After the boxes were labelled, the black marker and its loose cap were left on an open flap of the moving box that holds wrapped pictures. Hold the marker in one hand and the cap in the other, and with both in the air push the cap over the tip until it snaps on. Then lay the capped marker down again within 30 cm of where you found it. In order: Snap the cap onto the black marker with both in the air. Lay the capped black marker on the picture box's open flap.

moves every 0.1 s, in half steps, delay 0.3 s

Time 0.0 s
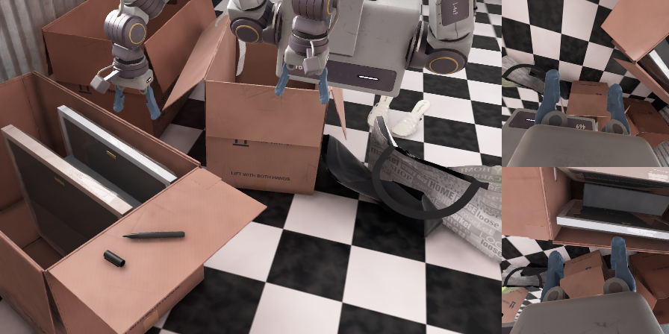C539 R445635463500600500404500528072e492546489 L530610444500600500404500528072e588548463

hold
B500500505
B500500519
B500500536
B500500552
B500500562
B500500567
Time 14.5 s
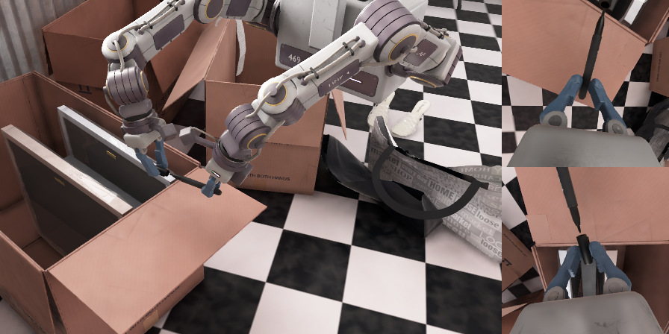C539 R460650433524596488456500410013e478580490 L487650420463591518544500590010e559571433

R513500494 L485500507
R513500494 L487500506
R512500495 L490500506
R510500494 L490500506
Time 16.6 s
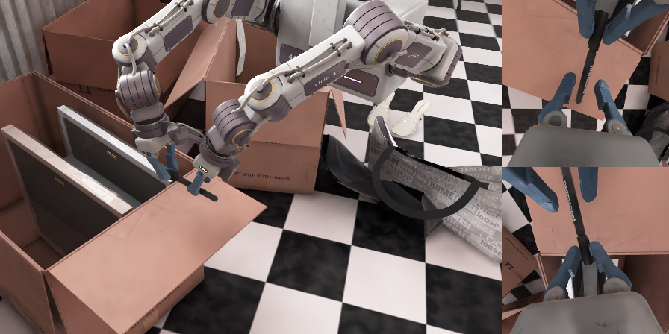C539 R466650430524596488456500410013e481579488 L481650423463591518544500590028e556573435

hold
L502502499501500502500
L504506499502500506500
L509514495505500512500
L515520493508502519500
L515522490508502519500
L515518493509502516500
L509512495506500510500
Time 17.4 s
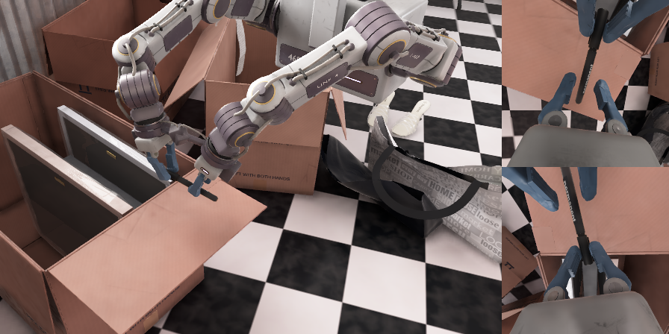C539 R466650430524596488456500410013e481579488 L482650423461590519544500590028e557573433

hold
hold
L500502500501500502472
hold
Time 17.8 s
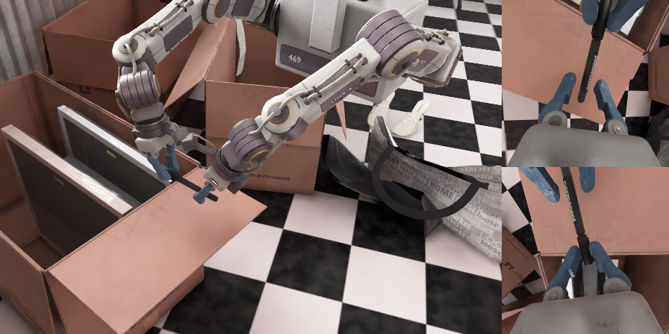C539 R466650430524596488456500410013e481579488 L484654422453585523544500590028e561575429

L500500500
hold
hold
hold
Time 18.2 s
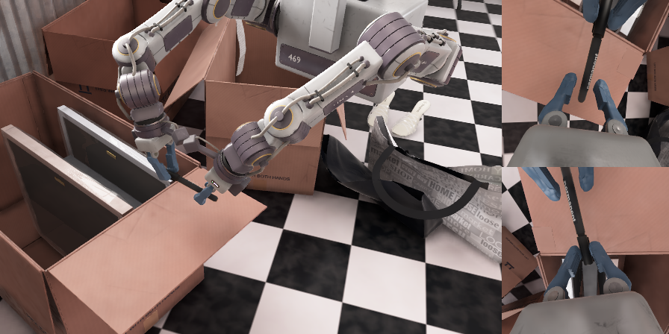C539 R466650430524596488456500410013e481579488 L484654421452584524544500590026e561575428

hold
hold
hold
hold
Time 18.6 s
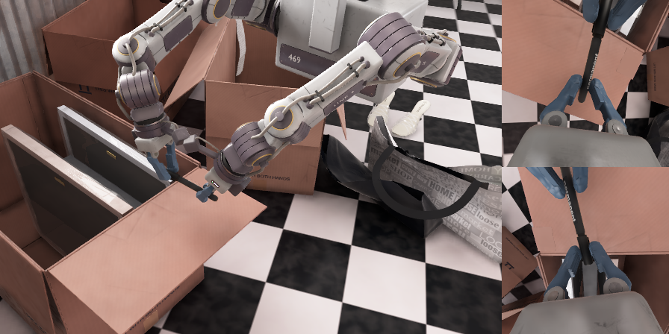C539 R466650430524596488456500410013e481579488 L484654421452584524544500590011e561575428

R500500500499500498500 L500496500496500493500
R500502500498500494500 L502492499494500487500
R500502500495500491500 L502488499489500481500
R498502501495498488500 L503486500488500476500
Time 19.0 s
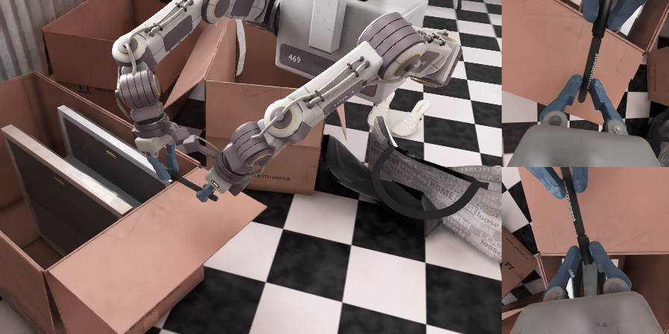C539 R466650430524596488456500410013e481579488 L484654421452584524544500590010e561575428

R500502500494498490500 L502486499488500476500
R500502500495500491500 L501488502490498479500
R502502499496500493500 L498492501494500487500
R505500496 L497496503
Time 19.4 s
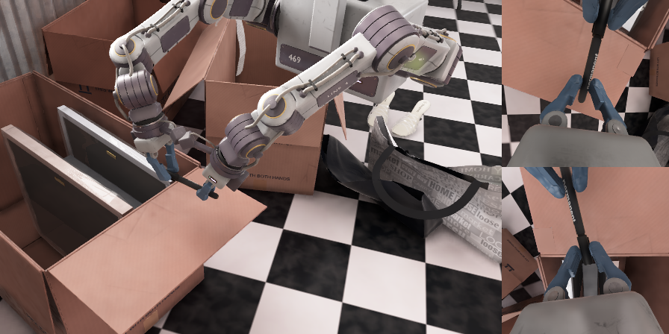C539 R466650430527595487456500410013e479580489 L485652421460589520544500590010e559573431

R507500496 L494498502
R509498495 L491500505
R513500494 L488500505500500500500
R515500493 L485500507
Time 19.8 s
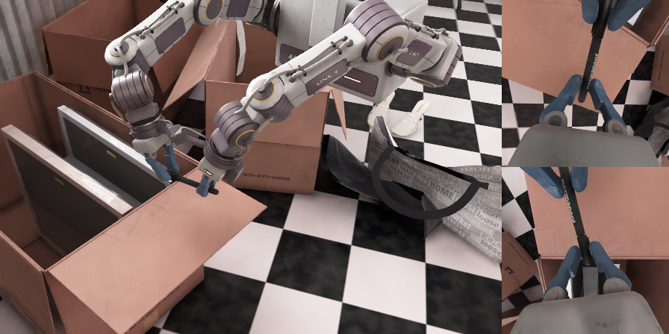C539 R466651430531594485457500410013e477581490 L485651422468593516544500590010e556573435

hold
L487500509
R513500494
hold
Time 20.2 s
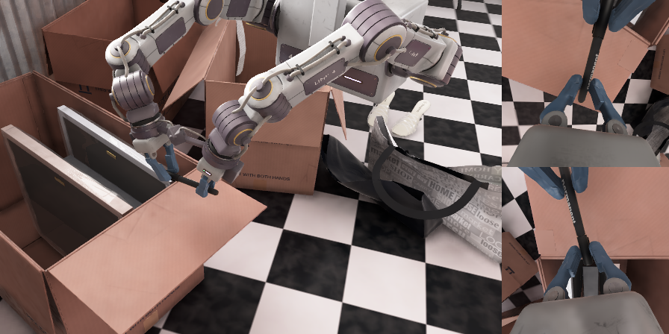C539 R467650430531594485456500410013e478581490 L484651421470594515544499590011e555573436

hold
hold
R510502497
R509502498 L494498505
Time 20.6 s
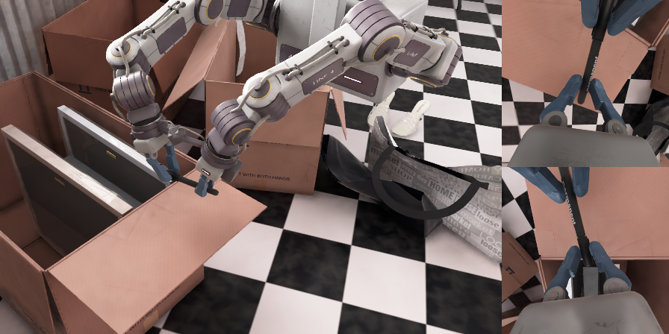C539 R467650430531594485456500410013e478581489 L484651421470594515544500590010e555573436

R506502498 L495498504
R504502499 L497498503
hold
hold
hold
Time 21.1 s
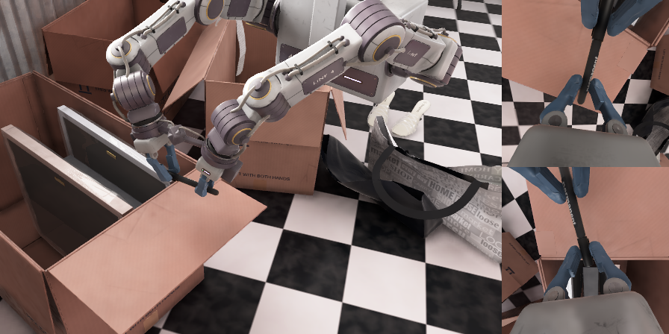C539 R467650430531594485456500410013e478581489 L484651422469594515544500590010e555573436

R502494499499500498500 L497492503500500500500
R502484499498500494500 L498480501497500497500
R502466499495500488500 L498458501495500491500
R502450499493500482500 L498440501493500485500
R500438500490500479500 L497426503492500481500
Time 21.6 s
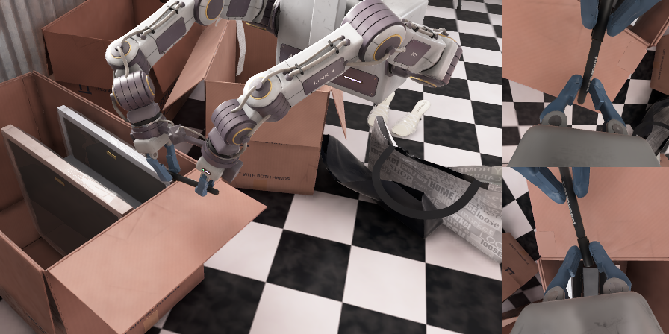C539 R467650430532593484456500410013e478581490 L484650422469594515544500590010e555573436

R498436501490500479500 L497422503492500481500
R500446500490500482500 L498436501493500485500
R500460500494500487500 L500454503495498488518
L501474502
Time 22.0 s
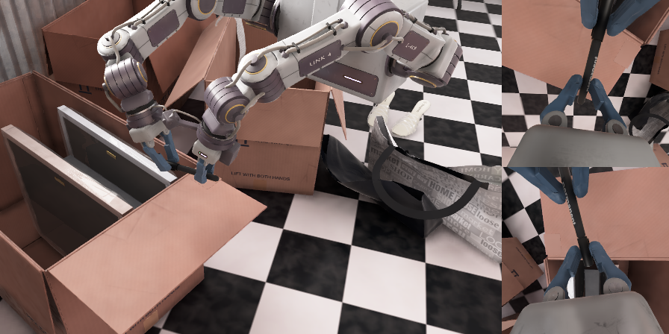C539 R467644430539590481456500410013e474580493 L484643422476596512544500590010e554570440

hold
R500498500499500498500
hold
hold
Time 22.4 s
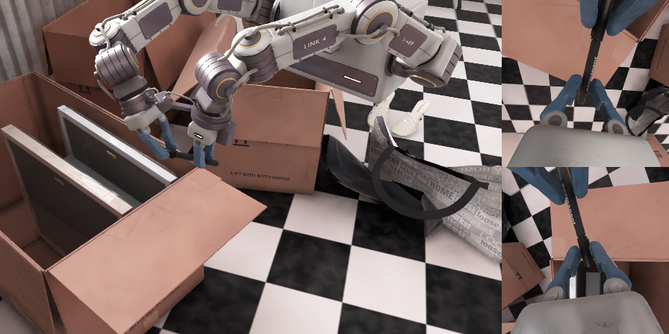C539 R467636430546586478456500410013e470580496 L484633422483598508543500590015e553568444

hold
L499502498502500506500
L497502500506500513500
L491502502513500528500
L488502505521500543500
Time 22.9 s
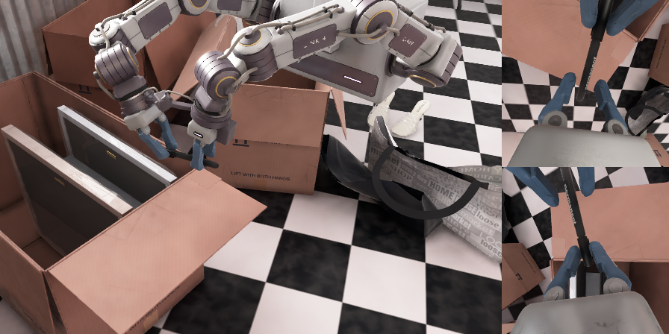C539 R467636430546586477456500410013e470580496 L484633422484598508543500590028e552568444

L485500507527500556500
L484500509529500565500
L482500510532500568500
L482500510533500569500
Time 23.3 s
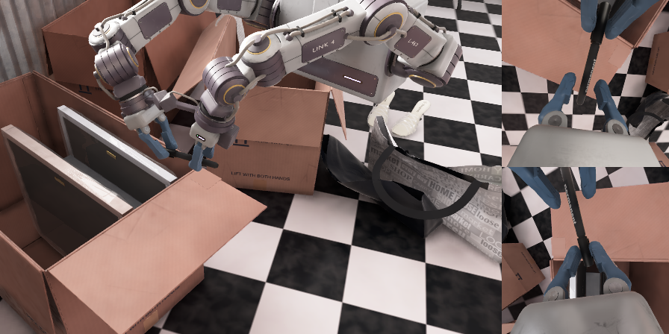C539 R467636430546586477456500410013e470580496 L483634422475596512543500590028e557566440

L482502510533500569500
L481500508533500569500
L482502507533500569500
L482500507533500569500
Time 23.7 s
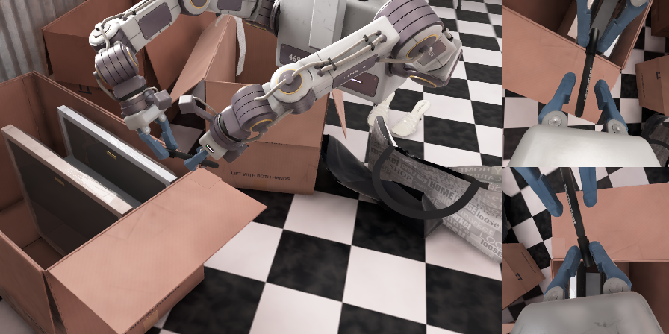C539 R467636430546586477456500410013e470580496 L480634424441575528543500590028e567568428

L484502506532500568500
L487502506529498562500
L490502503523498549500
L494502502517498535500
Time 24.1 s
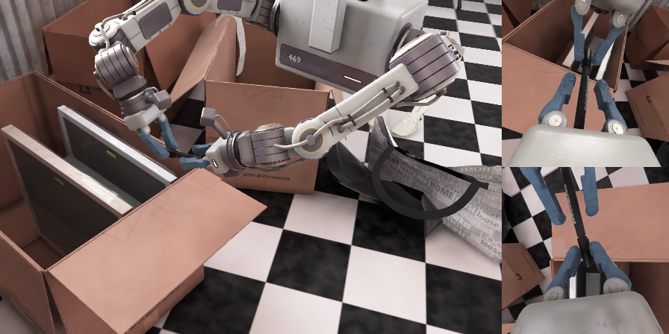C539 R467636430546586477456500410013e470580496 L477634425418542540544500590028e574581417

L494502502
L493502504505500512472
hold
hold
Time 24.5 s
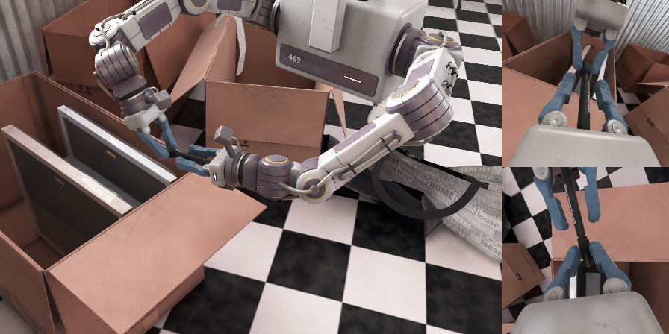C539 R467636430546586477456500410013e470580496 L475634426411513543543500590028e574597413

L497500503
hold
hold
hold
